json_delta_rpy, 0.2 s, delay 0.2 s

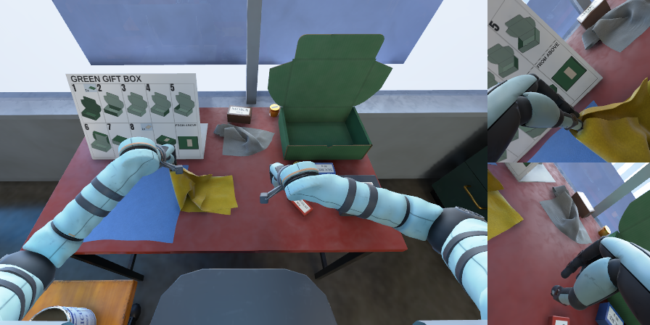R 409 -92 901, 0 0 -100, 99 17 0, 6, tips 13 25 103, 14 52 104, 5 36 62. L 473 217 908, 1 -1 -100, -100 -1 -1, 0, tips 11 -33 106, 14 -44 106, 5 -38 52. Base. Head 0 52. Camera 86 0 1465, 58 0 -81, 0 -100 0

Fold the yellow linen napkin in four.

{"right": {"position": {"x": 16.2, "y": 26.2, "z": -6.2}, "rotation": {"roll": -0.2, "pitch": -0.2, "yaw": -0.4}, "grip": 0.14}}
